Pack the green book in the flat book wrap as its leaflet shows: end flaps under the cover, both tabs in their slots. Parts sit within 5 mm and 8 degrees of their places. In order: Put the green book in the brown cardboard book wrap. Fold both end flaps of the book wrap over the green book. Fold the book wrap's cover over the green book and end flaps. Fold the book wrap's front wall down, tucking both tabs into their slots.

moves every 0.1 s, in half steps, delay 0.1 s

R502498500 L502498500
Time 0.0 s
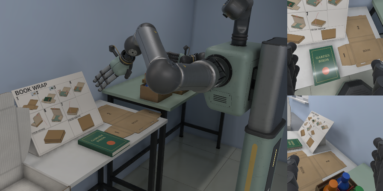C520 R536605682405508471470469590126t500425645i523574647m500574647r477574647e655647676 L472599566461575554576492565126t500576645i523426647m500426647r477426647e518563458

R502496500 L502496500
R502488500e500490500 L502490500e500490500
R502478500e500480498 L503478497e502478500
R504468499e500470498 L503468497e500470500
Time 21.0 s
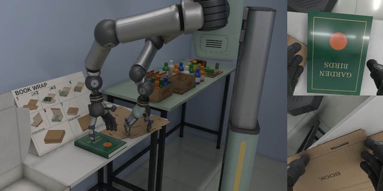C520 R500673600489598514407495463092t500444645i523559647m500554647r477554647e518571656 L460661565518598490448501415116t500567645i523434647m500434647r477434646e473544521

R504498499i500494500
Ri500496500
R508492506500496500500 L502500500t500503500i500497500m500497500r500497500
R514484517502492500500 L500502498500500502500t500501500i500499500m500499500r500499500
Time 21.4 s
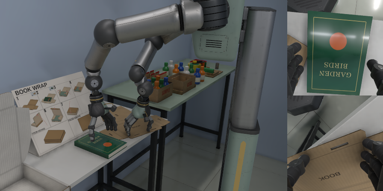C520 R500673600489598515407495463091t500445645i523555647m500554647r477554647e518571655 L460661564518598490448501415116t500568645i523434647m500434646r477434647e473544521

R523488527502488500500 L500504498t500504500i500497500m500497500r500497500
R530498532502484500500 L500504498502500501500t500502500i500501500m500501500r500501500
R527510524502488500500 L500504498503500503500t500503500i500497500m500497500r500497500
R513518511 L500504498i500500501m500500501r500499500
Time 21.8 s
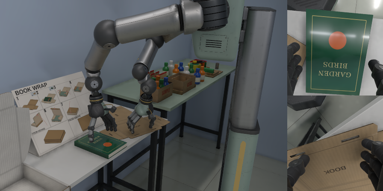C520 R504672605488598515411496455091t500444645i523554647m500554647r477554647e520570661 L460662564517598491448501415122t500571645i523431646m500431646r477431647e473544520

R504514501500498500500 L500504498500502502500t500503500i500496500m500496500r500496500
L498504499502502501500t500501500i500499500m500500501r500499500
L498504499502500501500t500503500i500497500m500497500r500497500
L499504496500500502500t500500501i500499500m500499500r500499500
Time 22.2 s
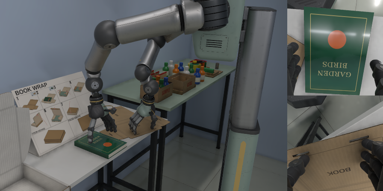C520 R506674607487598514412495453091t500444645i523554646m500554647r477554647e521570663 L459663564515599492447501415126t500574645i523429647m500429647r477428646e473545519

L500504498500500502500t500503500i500496499m500496499r500496499
Rt500501501i500500501 L500504498500500502500t500500501i500499500m500499500r500500501
L500504498500500502500t500503499i500496499m500496499r500497499
L500506500502500501500t500506497i500494497m500494497r500494497
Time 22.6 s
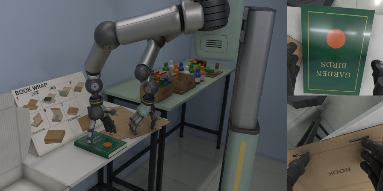C520 R506674607487598514412495453091t500444645i523554646m500554647r477554647e521570663 L459664564514599492447501415126t500576645i523426646m500426646r477426646e473545519

L500514500502500501500t500509495i500491495m500491495r500491495
L500526498t500512493i500489493m500489493r500489493
Rt500501500 L500534498500502502500t500510493i500491494m500491494r500491494
L502536500
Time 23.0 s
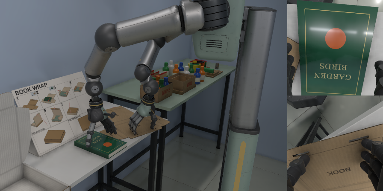C520 R506673607487598514412496453091t500444645i523553646m500554647r477554647e521570663 L458668564513599493447501415126t500583641i523418642m500418642r477418642e474548519

L502522500500500502500
L502506500
Li500499499m500499499
Lt500500501i500502501m500502501r500502501
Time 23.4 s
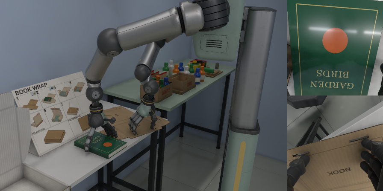C520 R506673607487598514412495453091t500445645i523554646m500554647r477554647e521570663 L458673564512599493447501415126t500589636i523412638m500413638r477413638e475551521

Lt500496503i500505504m500506504r500505504
Rt500502500i500500501 Lt500492506i500509506m500509506r500508506
Lt500489507i500511507m500511507r500511507
Lt500488507i500512506m500512506r500512506
Lt500487505i500512504m500508503r500504502
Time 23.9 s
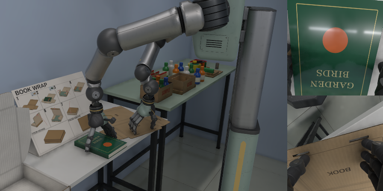C520 R506673607487598514412495453091t500445645i523554647m500554647r477554647e521570663 L458673564512599493447501415126t500584640i523420643m500420643r477419643e475551521

Lt500488503i500501500m500499499r500501500
Ri500499501 Lt500492503i500503502m500504502r500506503
Lt500481506i500511504m500512504r500515505
Lt500470508i500522507m500522507r500523507
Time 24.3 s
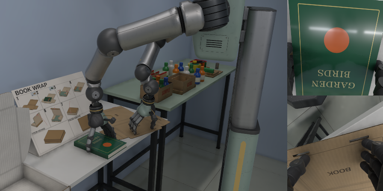C520 R506673607487598514412495453091t500445645i523554647m500554647r477554647e521570663 L458673563512599494447501415126t500576644i523422644m500422644r477421644e475551520

Lt500468508i500520506
Rt500501500 Lt500466508i500520506m500520506
Lt500465508m500519506r500519506
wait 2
Ri500499500 L502490500
L502476500
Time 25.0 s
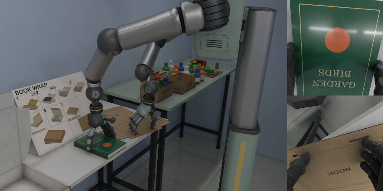C520 R506673607487598514412495453091t500445645i523553647m500554647r477554647e521570663 L458673564512599493447501415126t500577644i523425646m500425646r477425646e475551521

L500464500
L500458500
R506506492 L502454500
R506506484502502500500 L502456500
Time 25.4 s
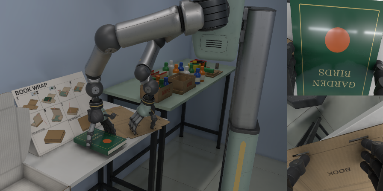C520 R506673607487598514412495453091t500445645i523553646m500554647r477554647e521570663 L458667564512599493447501415126t500577644i523426646m500425646r477425646e473547518

R497506478502510500500i500500501 L501472498
R481504474502516500500 L501488498
R473504474501518498500
R472506476501520498500
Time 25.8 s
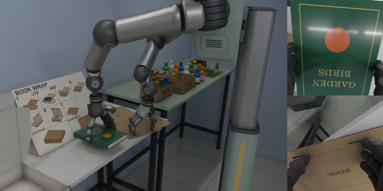C520 R504674603488598515409495459091t500445645i523552647m500554647r477554647e520572658 L458661563512599493447501415126t500577644i523426646m500425646r477425646e472543516

R472506478502520500500t500500501i500504500
R474506479502518500500
R485506487i500507500e487498470
R497506495501504498500t500500499
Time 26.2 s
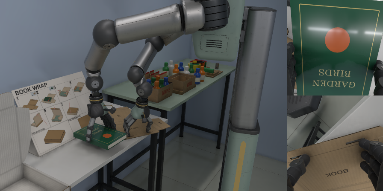C520 R498674598490598516404495471091t500445645i523549647m500554647r477554647e518573652 L458661563512599493447501415126t500577644i523426646m500425646r477425646e472543516

Rt500501500i500508500
Ri500509500
Ri500509500
Ri500509500
Ri500509500
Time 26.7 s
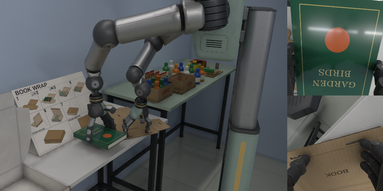C520 R498674597490598516404495472090t500445645i523551647m500554647r477554647e517572651 L458661563512599493447501415126t500577644i523426646m500425646r477425646e472543516

Ri500510500 L502496501
Rt500500499i500510499
Rt500499499i500510499
Ri500510499
hold
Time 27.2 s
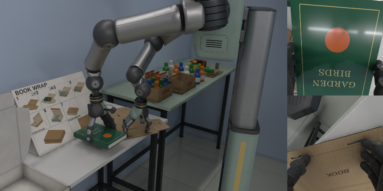C520 R498674597490598516404495472090t500446645i523554647m500554647r477554647e517572651 L458661564512599493447501415126t500577644i523426646m500425646r477425646e472543516

hold
hold
R505484503e487484499
R511464510500500500500t500501501i500502500m500499500r500499500e478464510 L505496503500498500500
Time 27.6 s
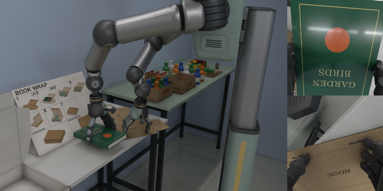C520 R498674597490598516404495472090t500445644i523556646m500554647r477554647e517572651 L458661564512599493447501415126t500577644i523426646m500425646r477425646e472543516

R528464532499500502500t500503501i500495500m500496500r500496500e482452535 L517496520500486500500e502502516
R549478556499500502500t500505501i500492501m500495500r500495500e505464563 L535494541500474500500
R561486572497500505500t500504500i500490500m500495500r500495500e528478582 L544494555500466500500
R563492575495500505500t500504500i500489500m500495500r500495500e542484589 L547494559500464500500
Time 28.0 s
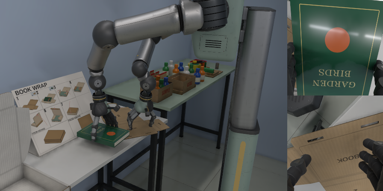C520 R504667606489598515404493472084t500448645i523555647m500550647r477550647e515565658 L462661569513599495459501409126t500577644i523426646m500425646r477425646e472544518

R562492578497500505500t500506500i500488500m500495500r500495500 L545496559500464500500
R559492574497498503500t500508500i500495500m500494500r500494500 L542498556500466500500
R561494574497498503500t500508500i500495500m500495500r500495500 L544500555502466500500
R561494572497500505500t500507500i500495500m500494500r500494500e575470589 L544502555502464501500
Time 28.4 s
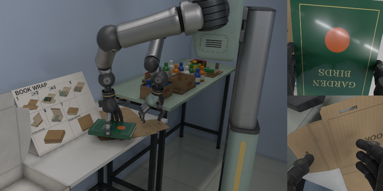C520 R517666623485598512405489471073t500454645i523544647m500545647r477545647e525561678 L472661583514599498485501401126t500577644i523426646m500425646r477425646e474549523

R563492571497500505500t500507500m500495500r500495500e583464587 L546504555500464502500
R558492570495500505500t500507500i500494500m500494500r500494500e596458582 L546508555500464500500
R549494558t500504500i500495500m500495500r500495500e599468571 L544510555502466500500
R535494543497500503500t500505500i500495500m500495500r500495500e590478548 L544510553502466500500
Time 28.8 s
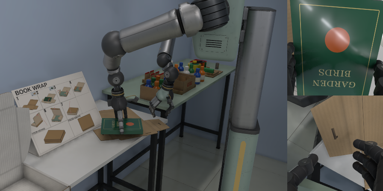C520 R530665639481598510405485472060t500461645i523539647m500539647r477539647e544554697 L481663595514599502512500401126t500577644i523426646m500425646r477425646e478555530

R522498521t500505500i500495500m500495500r500495500 L543512551502464500500
Rt500501500i500499500m500499500r500499500 L541514552502464500500
Rt500508499i500496500m500496500r500496500 L538512548500470500500
R500498498t500502500i500499500m500499500r500499500 L532510540500474500500
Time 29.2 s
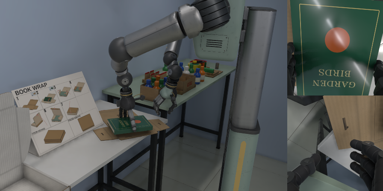C520 R533664644481598508405484472052t500464645i523535647m500535647r477535647e556551704 L490667607513599506538501408126t500577644i523426646m500425646r477425646e483561537

Rt500504499i500498500m500498500r500498500 L520504522
Rt500499500 L507498504500496502500
Ri500499500m500499500r500499500
Ri500499500
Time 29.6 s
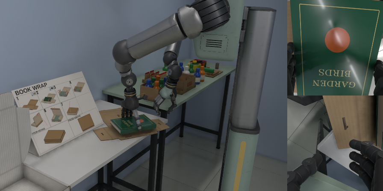C520 R533664644481598508405484472047t500468645i523533647m500533647r477533647e556551704 L493668612512599507547501412126t500577644i523426646m500425646r477425646e486564541

L501496498
hold
R501498498
R501498496
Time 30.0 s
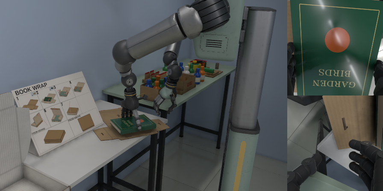C520 R533664644481598508405484472048t500467645i523533647m500533647r477533647e556551704 L493668612512599507547501412126t500577644i523426646m500425646r477425646e486564541

hold
hold
hold
Rt500504501i500498501m500498501r500498501
Rt500519504i500494504m500495504r500495504
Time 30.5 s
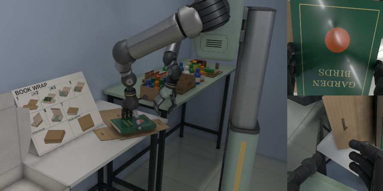C520 R533664643481598508405484472048t500467645i523532647m500533647r477533647e556551704 L493668612512599507547501412126t500577644i523426646m500425646r477425646e486564541

Rt500541501i500487507m500487507r500487507
Rt500559491i500482507m500482507r500482507
Rt500559483i500482505m500481504r500481504
Rt500542483i500487502m500487502r500487502
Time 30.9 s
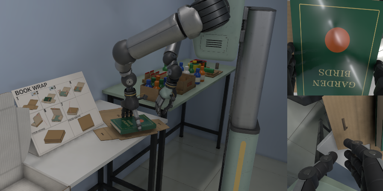C520 R533664643481598508405484472000t500505647i523521654m500522655r477522655e556551704 L493668612512599507547501412126t500577644i523426646m500425646r477425646e486564541

Ri500493500m500490500
Rt500511492i500496499m500492499r500496499
Rt500506494i500492492m500478491r500488490
Rt500492500i500494476m500477475r500493476
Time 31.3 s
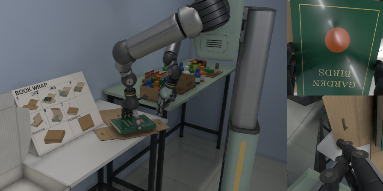C520 R533664643481598508405484472000t500520643i523511655m500531657r477511655e556551704 L493668612512599507547501412126t500577644i523426646m500425646r477425646e486564541

Rt500482501i500496460m500478458r500500460
Rt500482501i500506461m500485460r500506462
Rt500483503i500509478m500486467r500507476
Rt500494499m500494478r500507493
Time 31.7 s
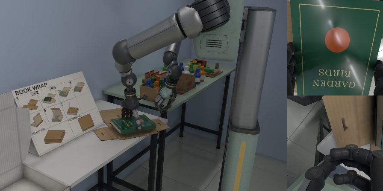C520 R533664643481598508405484472000t500509643i523502619m500520632r477503619e556551704 L493668612512599507547501412126t500577644i523426646m500425646r477425646e486564541

Rt500494500i500505497m500501492r500505497
Rr500504498
Rt500496502m500499498 L499502496
Rt500498501 L495512495
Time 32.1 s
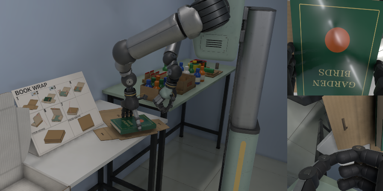C520 R533664643481598508405484472000t500500643i523511609m500513610r477510609e556551704 L493668612512599507547501412126t500577644i523426646m500425646r477425646e486564541

Rt500500501i500500499 L495516495
Rm500499499 L497514497
L500510498t500483505i500509503m500510503r500509503
Rt500501501m500499499 Lt500499500i500500501m500500501r500500501
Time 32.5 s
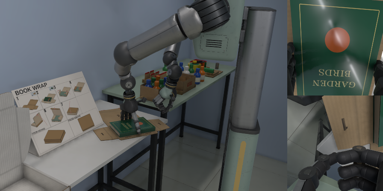C520 R533664643481598508405484472000t500499644i523511608m500512609r477511608e556551704 L492672612512599507547501412126t500577644i523426646m500425646r477425646e488566542

Lt500500501i500499500m500499500r500499500
L501500496t500500501i500499500m500499500
Lt500500501i500500499r500500499e497494505
Lt500499500i500499499m500499499
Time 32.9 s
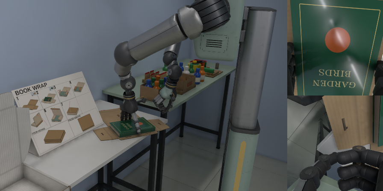C520 R533664643481598508405484472000t500500645i523511608m500512608r477511608e556551704 L492672612512599507547501412126t500581643i523423646m500423645r477423645e488566542

Lt500503498i500495497m500496497r500496497
Lt500505495i500493495m500493495r500492494
Li500495496m500494496r500493495
Lt500502498i500498498m500497498r500496498
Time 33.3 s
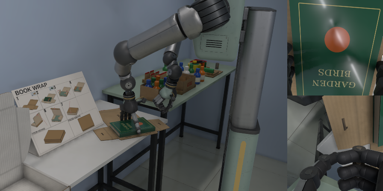C520 R533664643481598508405484472000t500500645i523511608m500512608r477511608e556551704 L492673611512599507547501412126t500583641i523419642m500419642r477419642e487565542

Lr500500501
Li500500501m500501501r500502502
Lt500499501
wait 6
L501498496
hold
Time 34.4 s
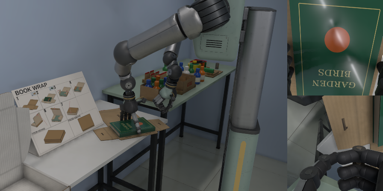C520 R533664643481598508405484472000t500500645i523511608m500512608r477511608e556551704 L492673611512599507547501412126t500584640i523418642m500418642r477418642e487565542

hold
hold
L501496498
Re500504502 Le498504500
R500496498e501510504 Le493510498
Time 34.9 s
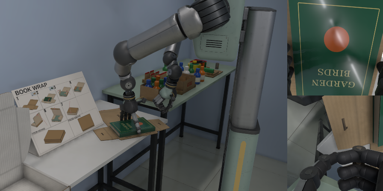C520 R533664643481598508405484472000t500500645i523511608m500512608r477511608e556551704 L492672611512599507547501412126t500584640i523418642m500418642r477418642e487565542

R500496498e501514506 L501498498e491514496
Re501516506 L501496498500502500500e488516495
Re499520504 Le488518495
Re497520505 L501498498e491520496
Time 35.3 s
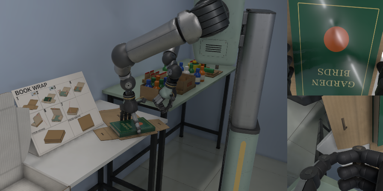C520 R533664643481598508405484472000t500500645i523511608m500512608r477511608e557554705 L492672611512599507546501411126t500584640i523418642m500418642r477418642e485568541

Re497518503 Le491518496
R502500500e497516503 L501500498e493514498
Re496510501 Le496510501
R501500498
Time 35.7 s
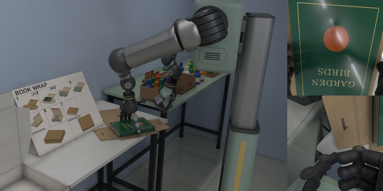C520 R533664643481598508405484472000t500500645i523511608m500512608r477511608e556558706 L492672611512599507546501411126t500584640i523418642m500418642r477418642e483572539

hold
hold
hold
L500480498502502500500
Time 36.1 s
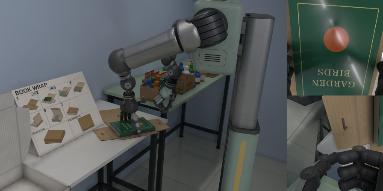C520 R533664643481598508405484472000t500500645i523511608m500512608r477511608e556558706 L492672611512599507546501411126t500584640i523418642m500418642r477418642e483572539

L495464495504504499500i500503501m500503501r500502501
L485466489508508500500t500501500i500502501m500501501r500501501
L478478485513514501500t500495503i500504502m500504502r500504502
L471484482515518501500t500499501i500500501m500500501r500501501
